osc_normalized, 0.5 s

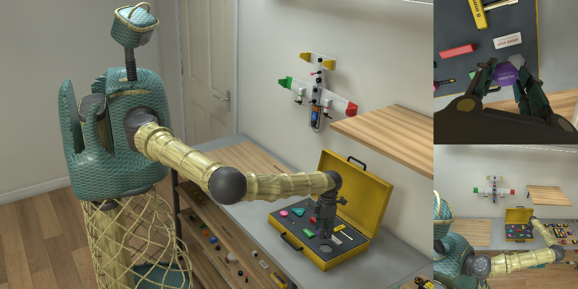R 736 -526 123, -1 0 -100, -18 -98 0, 44. Base. Camera 80 -1703 1188, 17 87 -46, 98 -20 -2

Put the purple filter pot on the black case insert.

[0.022, -0.157, -0.100, 0.000, 0.000, 0.000, 0.39, 0.000, 0.000, 0.000]
